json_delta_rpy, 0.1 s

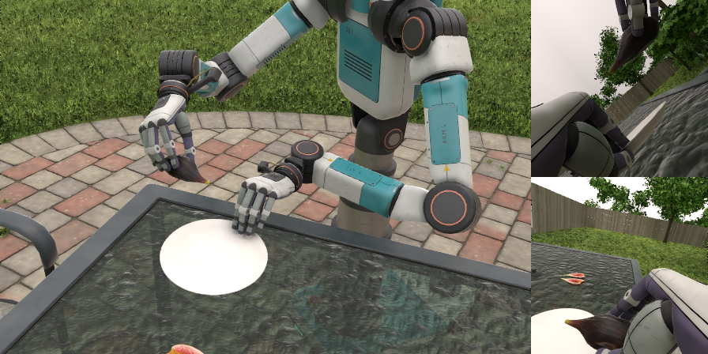R 561 128 158, -8 57 -82, 82 50 26, 40, tips 16 12 123, 21 66 123, 4 69 123, -13 65 120, -27 61 108. L 464 212 42, 60 35 -72, -65 -32 -69, 0, tips 16 -38 122, 20 -51 120, 4 -49 123, -12 -49 120, -28 -49 106. Camera 924 1172 732, -41 -78 -48, -90 44 7

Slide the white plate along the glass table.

{"right": {"grip": 0.27}, "left": {"position": {"x": -17.4, "y": -9.7, "z": 0.4}, "rotation": {"roll": 0.3, "pitch": -0.6, "yaw": 0.0}}}
